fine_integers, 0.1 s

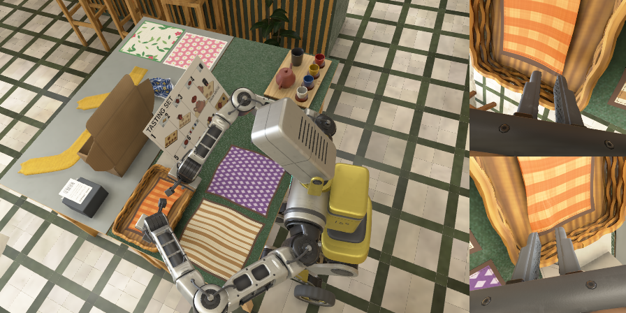R 527 37 78, 43 -8 -90, 89 -16 43, 20. L 565 240 78, 43 -8 -90, -89 16 -43, 18. Base. Camera 75 499 1186, 21 -48 -85, -96 -26 -10
52747,3727,7826,21188,17786,4028,1966,56513,23964,7805,-18005,21622,-4942,1758,0,0,0

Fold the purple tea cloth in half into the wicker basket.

52230,3787,9639,21342,17815,3907,2050,55932,24085,9618,-18082,21727,-4728,1758,-1,-2,-2
